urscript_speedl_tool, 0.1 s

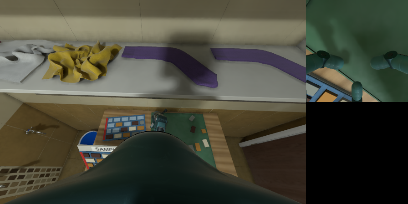R 38 840 319, 2 100 -1, 23 -1 -97, 47, tips 0 -31 136, 27 16 137, -28 16 136. Base. Head 0 57. Camera 892, 0 84 54, 100 0 0

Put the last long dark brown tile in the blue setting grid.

speedl(in_tool([0.224, 0.063, 0.004, 0.00, 0.01, 0.48]), a=5)
rq_move(175)
set_thumb([0.000, 0.000, 0.000])
set_index([0.000, 0.000, 0.000])
set_middle([0.000, 0.000, 0.000])
set_base([0.000, 0.000, 0.00])
set_head([0.00, 0.00])
